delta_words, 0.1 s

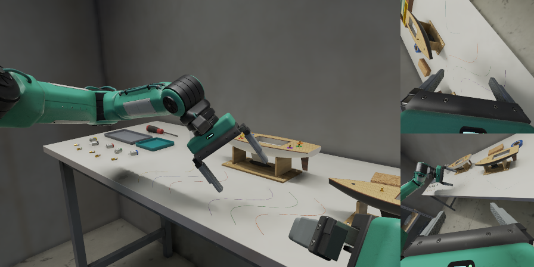R 134 178 232, -1 43 90, 89 42 -19, 110. L 77 258 655, 56 82 -10, -81 57 11, 110. Camera 1153, -1 25 97, 100 4 0

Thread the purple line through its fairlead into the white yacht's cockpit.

R right 0 tipaway 0 L left 25 down 6 away 14 tipaway 2 ccw 6 tipleft 8
